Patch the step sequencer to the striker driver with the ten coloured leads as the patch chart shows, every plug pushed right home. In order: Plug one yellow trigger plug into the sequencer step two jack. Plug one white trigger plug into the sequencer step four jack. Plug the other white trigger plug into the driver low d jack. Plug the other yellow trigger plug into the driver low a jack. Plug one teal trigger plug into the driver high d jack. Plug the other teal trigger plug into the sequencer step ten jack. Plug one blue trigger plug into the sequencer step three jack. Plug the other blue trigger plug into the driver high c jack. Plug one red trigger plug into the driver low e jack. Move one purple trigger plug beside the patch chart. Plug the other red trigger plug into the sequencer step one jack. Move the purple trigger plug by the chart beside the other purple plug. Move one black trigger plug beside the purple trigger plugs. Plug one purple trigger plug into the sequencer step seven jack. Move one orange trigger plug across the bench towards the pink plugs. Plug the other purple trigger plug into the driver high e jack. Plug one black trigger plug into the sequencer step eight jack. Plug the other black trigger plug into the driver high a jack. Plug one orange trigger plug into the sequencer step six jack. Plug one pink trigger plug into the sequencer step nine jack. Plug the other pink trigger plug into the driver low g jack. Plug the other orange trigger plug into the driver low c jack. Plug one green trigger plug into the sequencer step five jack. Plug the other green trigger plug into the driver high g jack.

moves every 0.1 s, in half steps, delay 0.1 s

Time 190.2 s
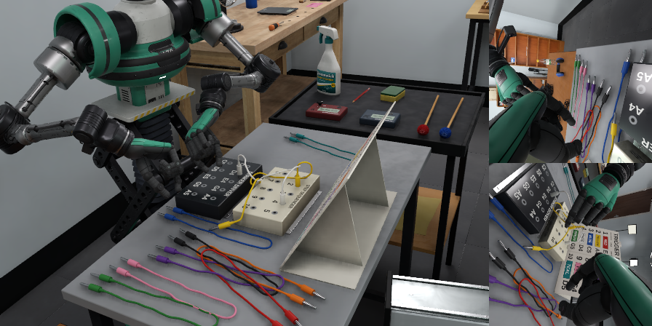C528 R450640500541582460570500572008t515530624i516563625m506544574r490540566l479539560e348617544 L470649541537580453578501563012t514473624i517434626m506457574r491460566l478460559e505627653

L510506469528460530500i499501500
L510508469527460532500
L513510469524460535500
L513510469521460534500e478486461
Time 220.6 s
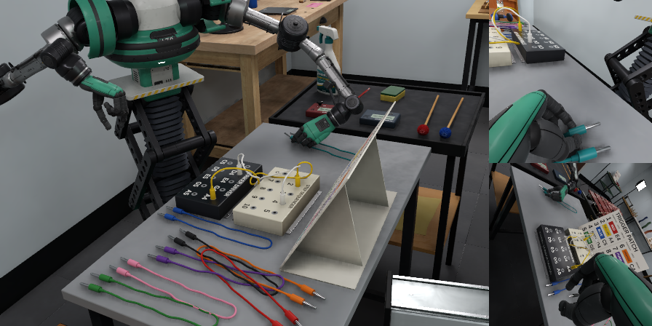C528 R407626565504598482598500520008t515530624i516563625m506544574r490540566l479539560e319608610 L532685649447568551570500572001t516465624i516442625m507455563r490457556l478459551e534607692

L501494502
L498482501
L497464499499502498500e513482530
L493446493494502495500
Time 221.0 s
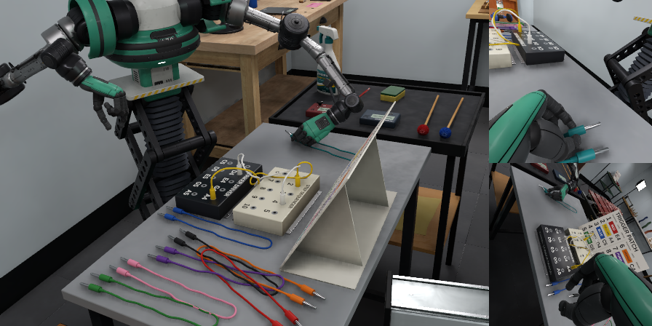C528 R407626565503598482598500520008t515530624i516563625m506544574r490540566l479539560e319608610 L532681649448568551570500571001t515465624i516442625m507455563r490457556l478459551e535604695

L484434484487500487500
L474428476479500480500
L468426474475502474500
L464426472472502473500
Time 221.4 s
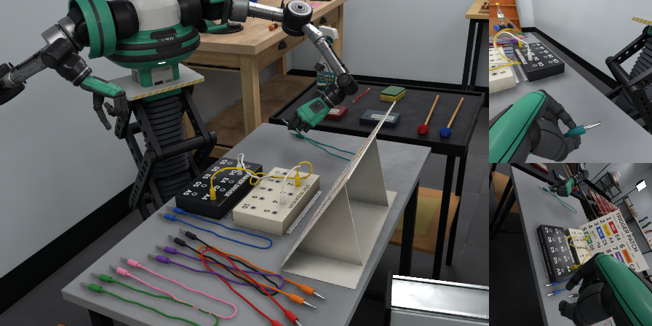C528 R407626565503598482598500520008t515530624i516563625m506544574r490540566l479539560e319609610 L528670645456579544571500571001t515465624i516442625m507455563r490457556l478459551e539597705

L462428470472502473500
L461432468472502473500
L460436467472502473500
L455448463470502474500e498474528
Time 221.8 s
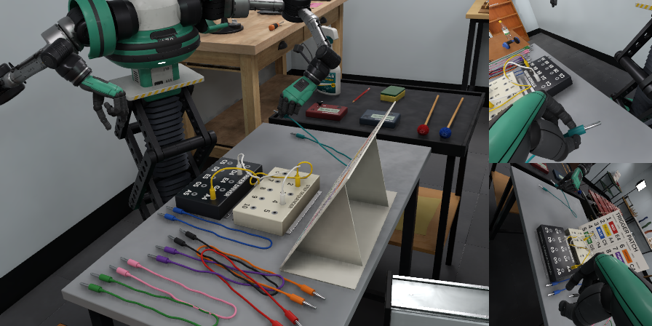C528 R407626565503598482598500520008t515530624i516563625m506544574r490540566l479539560e319609610 L521656638475593527572500570001t515465624i516442625m507455563r490457556l478459551e540589717

L447466454470502474500e499480513
L441482449472502473500
L437490444472502473500
L437492444470502474500
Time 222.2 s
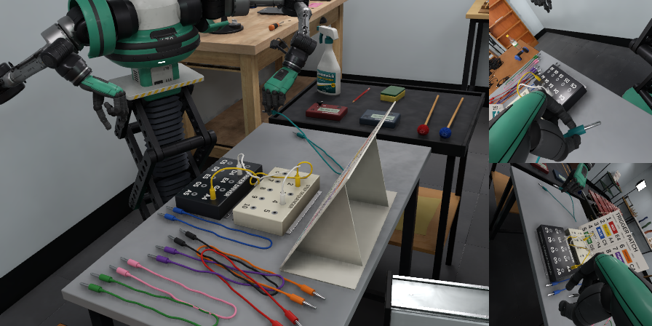C528 R407626565503598482598500520008t515530624i516563625m506544574r490540566l479539560e319608610 L511650628494600507573500568001t515465624i516442625m507455563r490457556l478459551e540585720

L437494444470502474500
L434494443470502474500
L436494442469502473500e504500453
L436496442469502473500e504502446
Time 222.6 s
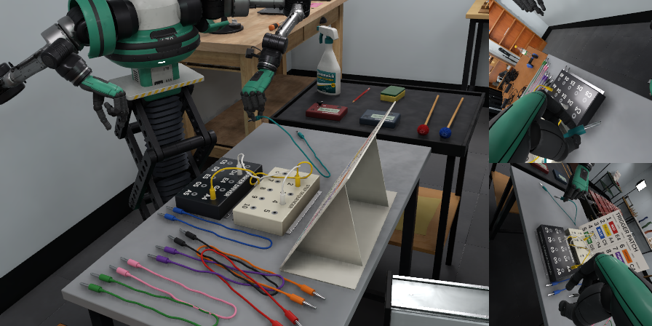C528 R407626565503598482598500520008t515530624i516563625m506544574r490540566l479539560e319608610 L498648615512598486574500567001t515465624i516442625m507455563r490457556l478459551e540585714

L437496444470502474500
L436498442470502474500
L436496442468502474500
L437498444468502474500
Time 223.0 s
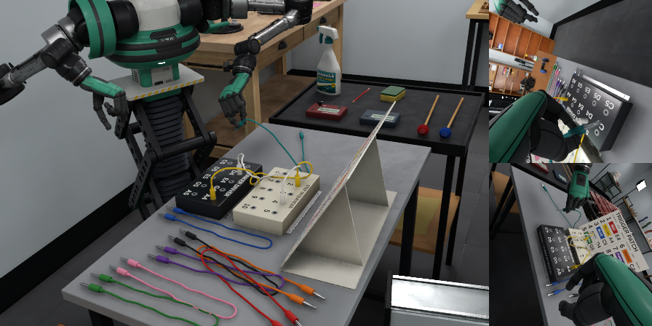C528 R407626565503598482598500520008t515530624i516563625m506544574r490540566l479539560e319609610 L486647602529589466575500566001t515465624i516442625m507455563r490457556l478459551e540587701

L439500443469500473500
L447512447470500474500
L457532459471500476500
L472544473476500480500
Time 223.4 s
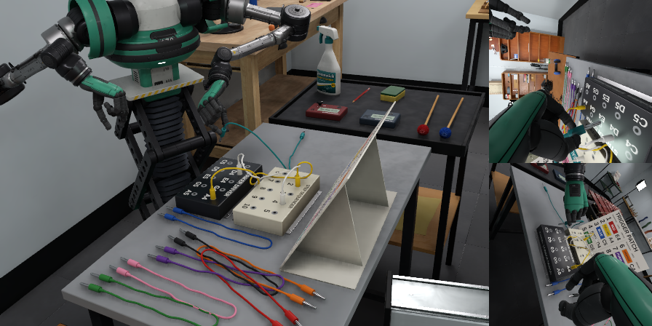C528 R407626565503598482598500520008t515530624i516563625m506544574r490540566l479539560e319609610 L474648591543573448576501565001t515465624i516442625m507455563r490457556l478459551e536597686

L485544486483500485500e478542486
L494532495490500492500
L499516498495500496500
hold
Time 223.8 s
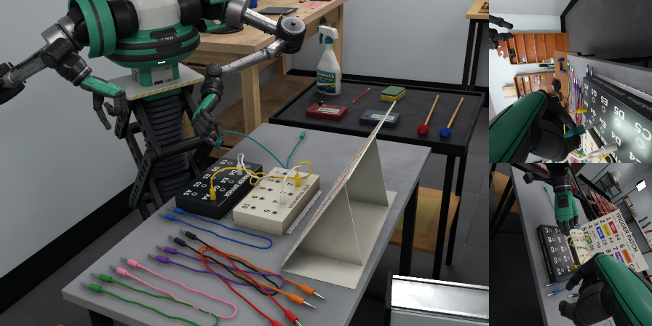C528 R407626565503598482598500520008t515530624i516563625m506544574r490540566l479539560e319608610 L471655588549563440576501564001t515465624i516442625m507455563r490457556l478459551e531606682

hold
hold
R512502489494492499500
R525504476491482497500
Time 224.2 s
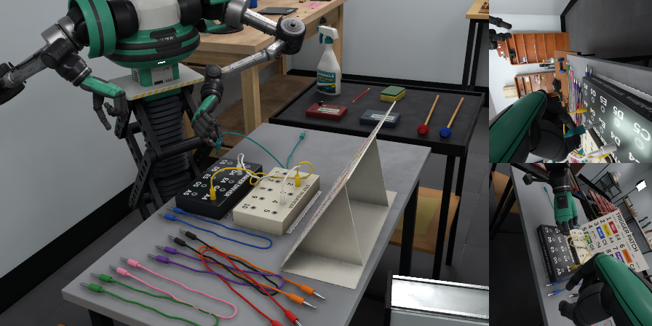C528 R407626565504598482598500520008t515530624i516563625m506544574r490540566l479539560e319608610 L471655588549563440577501564001t515465624i516442625m507455563r490457556l478459551e531606682

R539506461484470494500
R549510447480462492500 L500500500
R552512438478458489500e540494448
R554512434477456487500e563542454
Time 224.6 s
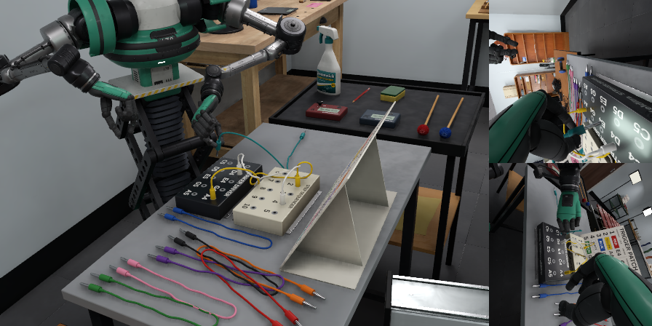C528 R417628553514595471589500545008t515530624i516563625m506544574r490540566l479539560e323600599 L471655588549563440576501564001t515465624i516442625m507455563r490457556l478459551e531606682

R560512435476454483500
R562510431478452481500
R563514430479452480500
R565514429480450478500
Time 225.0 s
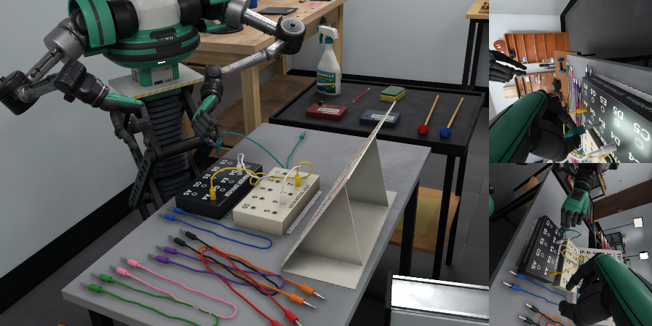C528 R429630541534588466572499569008t515530624i516563625m506544574r490540566l479539560e336610593 L471655588549563440576501564001t515465624i516442625m507455563r490457556l478459551e531606682

R564514427481450476500
R561512427483452475500
R554510437487458477500
R539508451490470482500
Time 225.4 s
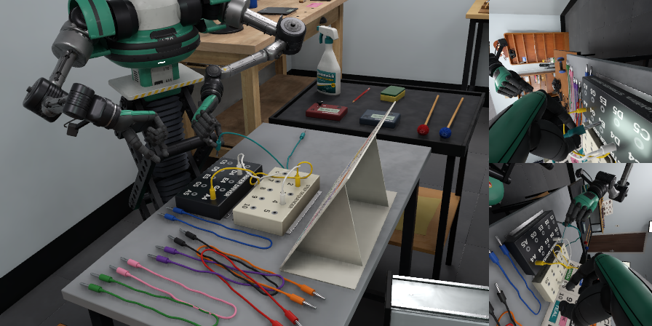C528 R443633526559576472543499590008t515530624i516563625m506544574r490540566l479539560e359613584 L471655588549563440576501564001t515465624i516442625m507455563r490457556l478459551e531606682

R524504471493482490500
R508502487497492495500
hold
hold
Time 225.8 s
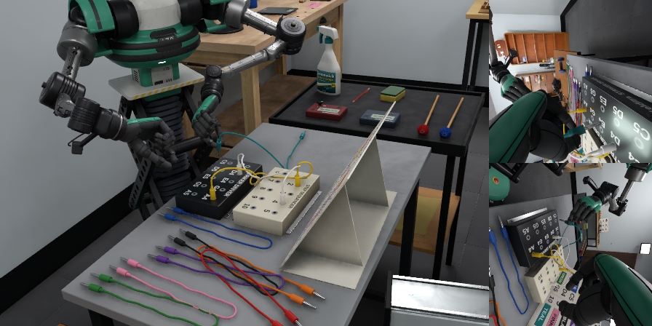C528 R448633521567571478532499595008t515530624i516563625m506544574r490540566l479539560e372609579 L471655588549563440576501564001t515465624i516442625m507455563r490457556l478459551e531606682

hold
hold
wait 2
R498498501
hold
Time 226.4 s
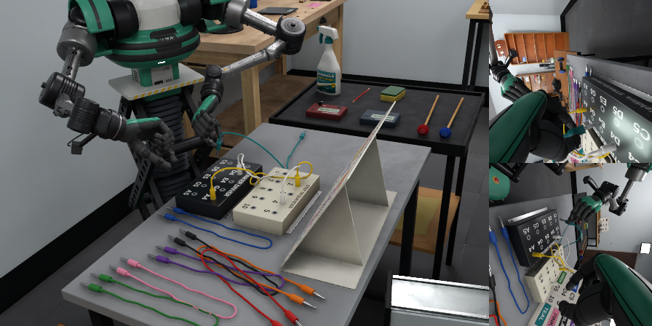C528 R447633521567571477532500595008t515530624i516563625m506544574r490540566l479539560e372609579 L471655588549563440576501564001t515465624i516442625m507455563r490457556l478459551e531606683

Lt502486495i502514495
R500500500
L502500499
L507504493
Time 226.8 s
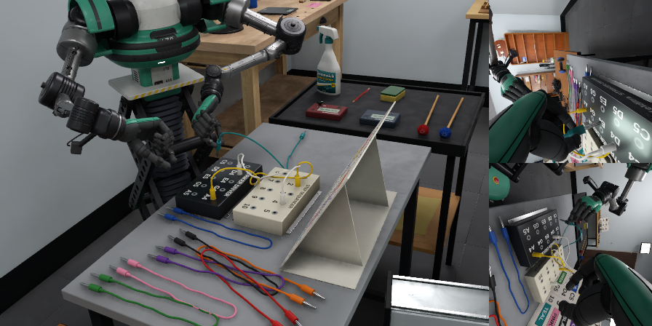C528 R447633521567571477532500595008t515530624i516563625m506544574r490540566l479539560e372609579 L471655588549563440576501564001t515465624i516442625m507455563r490457556l478459551e531606683

L513510487
L514518485
L511526488
L505528494
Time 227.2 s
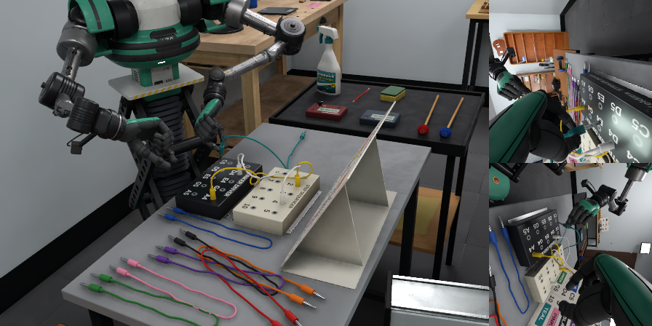C528 R447633521567571477532500595008t515530624i516563625m506544574r490540566l479539560e372609579 L473658585549563440576501564001t515465624i516442625m507455563r490457556l478459551e531607682

L502524499
L500514500
hold
hold
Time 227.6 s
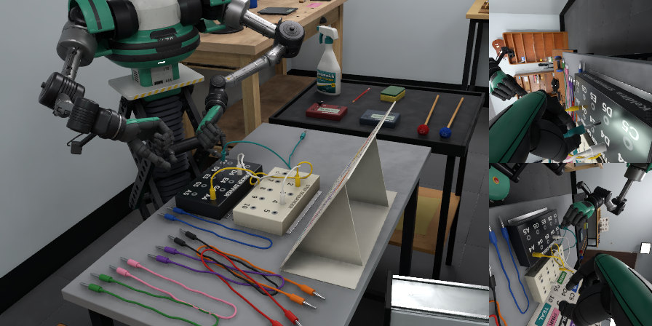C528 R447633521567571477532500595008t515530624i516563625m506544574r490540566l479539560e372609579 L474662584549563440576501564001t515465624i516442625m507455563r490457556l478459551e530609683

hold
hold
hold
hold
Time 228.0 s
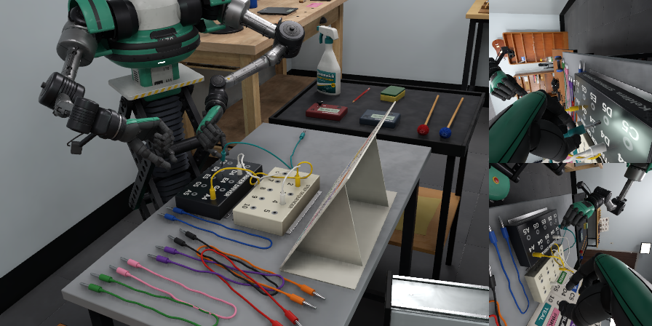C528 R447633521567571477532500595008t515530624i516563625m506544574r490540566l479539560e372609579 L474662584549563440577501564001t515465624i516442625m507455563r490457556l478459551e530609683

hold
hold
L501506502
L499510503
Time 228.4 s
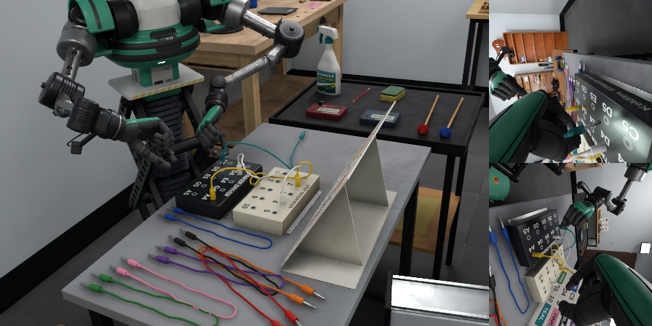C528 R447633521567571477532500595008t515530624i516563625m506544574r490540566l479539560e372609579 L474662584549563440577501564001t515465624i516442625m507455563r490457556l478459551e530609683

L498512501
L498510501
L500510500
L500508500
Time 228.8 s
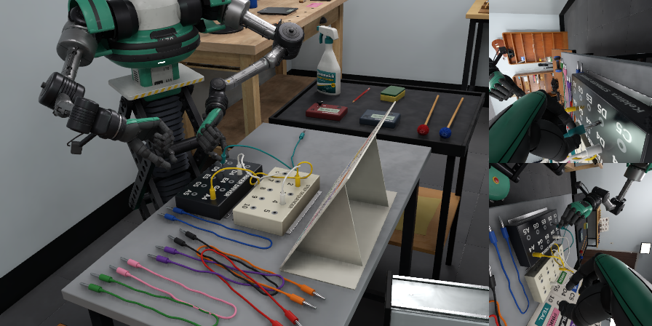C528 R447633521567571477532500595008t515530624i516563625m506544574r490540566l479539560e372609579 L474664585549563440576501564001t515465624i516442625m507455563r490457556l478459551e529610683

hold
hold
hold
hold
L498500504
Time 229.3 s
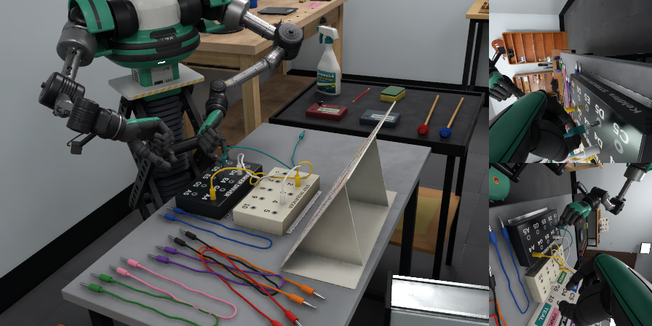C528 R447633521567571477532500595008t515530624i516563625m506544574r490540566l479539560e372609579 L474665585549563440576501564001t515465624i516441625m507455563r490457556l478459551e529611683

L495502506
L491502511
L490502514
L492506513
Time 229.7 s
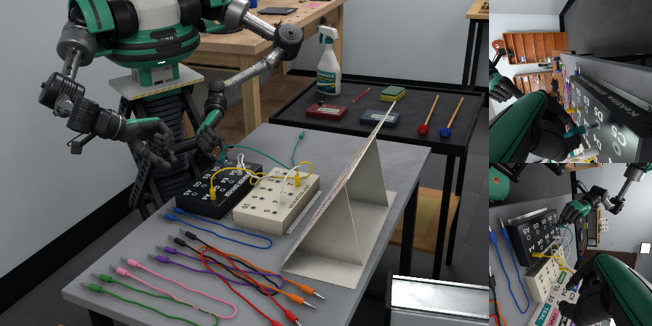C528 R447633521567571477532500595008t515530624i516563625m506544574r490540566l479539560e372609579 L472666586549563440577501564001t515465624i516441625m507455563r490457556l478459551e529612683

L494508509
L496510505
L499514503e501502497
L501512502
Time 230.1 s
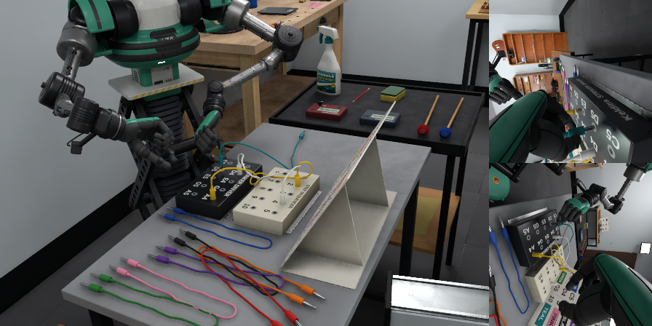C528 R447633521567571477532500595008t515530624i516563625m506544574r490540566l479539560e372609579 L471667587549563440577501564001t515464624i516441625m507455563r490457556l478459551e528613684

hold
hold
hold
Lt502489497i502511497
L500500500t501496499i501504499
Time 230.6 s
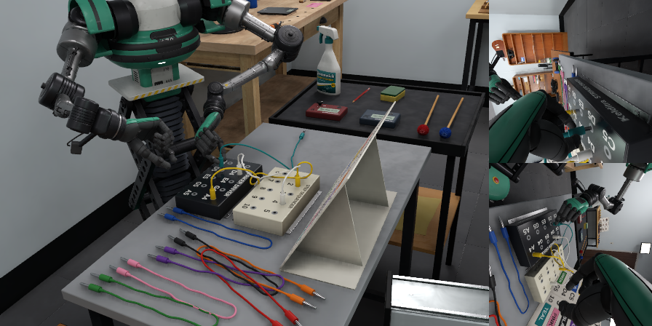C528 R447633521567571477532500595008t515530624i516563625m506544574r490540566l479539560e372609579 L471668588549563440577501564001t515464624i516441625m507455563r490457556l478459551e528613684

Lt500501500i500499500
Lt500501500
L502498499498500497500t500502500i500498500
L503496498498500494500t500502500
L503496498498500494500
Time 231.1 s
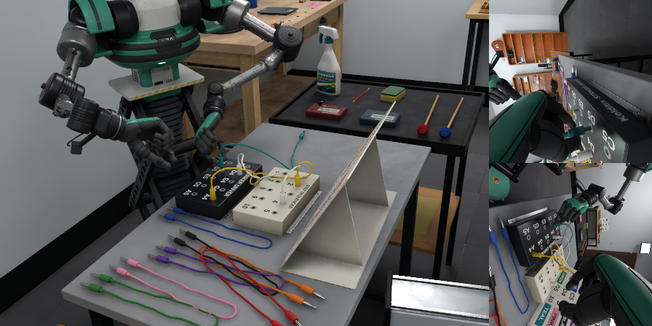C528 R447633521567571477532500595008t515530624i516563625m506544574r490540566l479539560e372609579 L472668588550562440577501564004t515466624i516439626m507455563r490457556l478459551e528613684

L502498499
hold
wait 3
Lt500495500i500506500m499502511r500503510l501502508
hold
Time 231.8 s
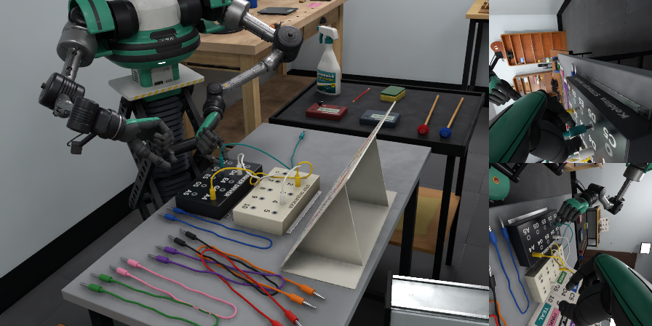C528 R447633521567571477532500595008t515530624i516563625m506544574r490540566l479539560e372609579 L472668587551561439577499564006t515468624i516438626m507455563r490457556l478459551e528613683

Li500507499
Lt501493498i501509497
Lt503479492i504523490m500500498r500499498l500500499
Lt505466483i507534481m500500497r500500497l500500497
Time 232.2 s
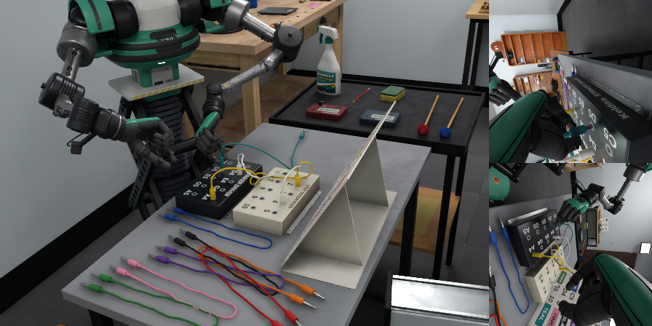C528 R447633521567571477532500595008t515530624i516563625m506544574r490540566l479539560e372609579 L472668587551561439577500564002t514466625i516441626m506457574r490460566l479461559e528613683

Lt505463480i506537477
Li503538477m500500497r500500497l501499498
Li506537478m500500497r500500497l501499498
Lm500500497l501499498
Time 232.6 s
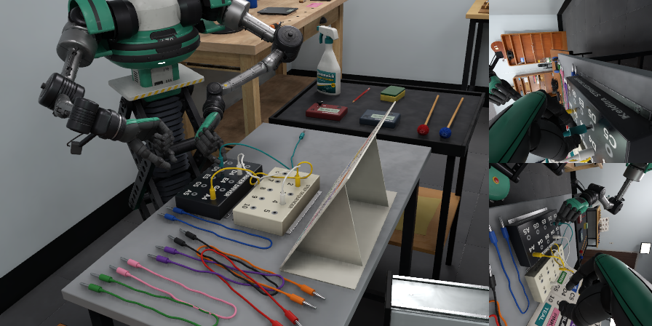C528 R447633521567571477532500595008t515530624i516563625m506544574r490540566l479539560e372609579 L472668587551561439577500564000t515464624i517443626m506457570r490460562l479460556e528613683

Lm500500497r500499497l500500498
L500502500
L500506500m500500497r500499497l500500498
L498512501
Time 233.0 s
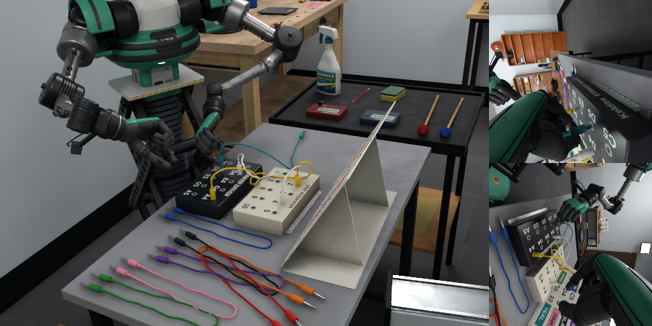C528 R447633521567571477532500595008t515530624i516563625m506544574r490540566l479539560e372609579 L472668587551560439577500564000t515464624i516442626m506457567r490459559l479460554e528613683

L501518502m500500497r500499498l500499498
L501522502
L502526503
L502528503t509464481m500499499r500499499l500499499
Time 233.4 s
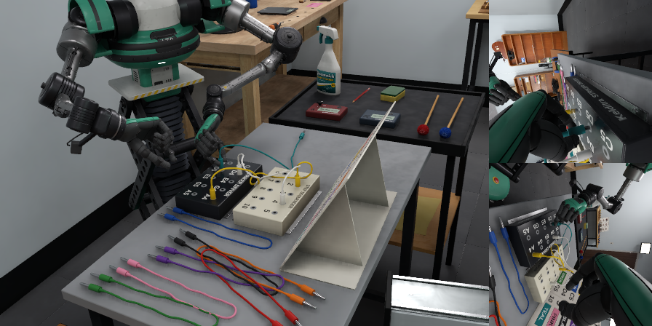C528 R447633521567571477532500595008t515530624i516563625m506544574r490540566l479539560e372609579 L472670587551560439577500564000t512464623i516442626m506456564r490458557l478459552e527615684

L503528501
L501522502
hold
hold
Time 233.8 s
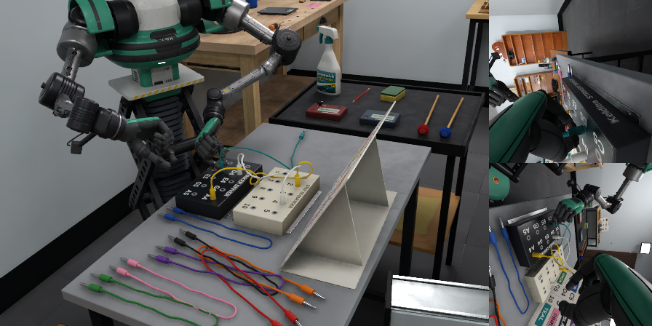C528 R447633521567571477532500595008t515530624i516563625m506544574r490540566l479539560e372609579 L472672587551560438577500564000t512464623i516442626m506456563r490458556l478458551e527616684

L502516503
hold
L501512502t505480493i504520492
L501504502t500501500i500501500
L500502500i499499500
Lt499501499i496499499
